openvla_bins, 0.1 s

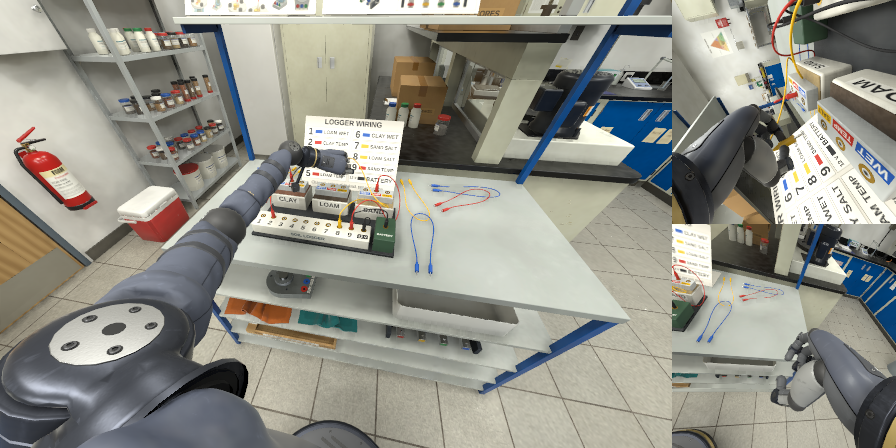R 489 102 289, -30 58 76, 51 -57 64, 15, tips 17 26 106, 17 68 108, 6 44 74, -9 40 66, -22 39 60. L 32 -202 815, 40 -19 90, -89 -31 34, 0, tips 17 -36 106, 19 -56 107, 6 -45 63, -10 -43 56, -22 -41 51. Base. Head 31 42. Camera 570, 0 -74 -67

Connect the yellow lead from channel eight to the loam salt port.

128 128 128 128 128 128 40 128 128 128 128 128 128 128 128 128 128 128 128 128 128 128 129 130 131 134 131 124 0 128 128 128 128 128 128 128 128 128 128 128 128 128 128 128 128 128 128 128 128
